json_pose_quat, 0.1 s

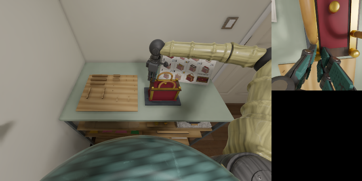R 660 -224 167, 1 1 -100, -84 54 0, 14. Base. Head -10 51. Camera 126 -14 721, 62 -11 -78, -17 -99 0
{"arm": {"position": [0.660, -0.224, 0.167], "rotation": [0.004, -0.478, 0.878, 0.002], "gripper": 0.014}, "base": [0.000, 0.000, 0.000], "head": [-0.173, 0.889]}

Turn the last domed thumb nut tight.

{"arm": {"position": [0.660, -0.224, 0.168], "rotation": [0.001, -0.273, 0.962, 0.004], "gripper": 0.000}}
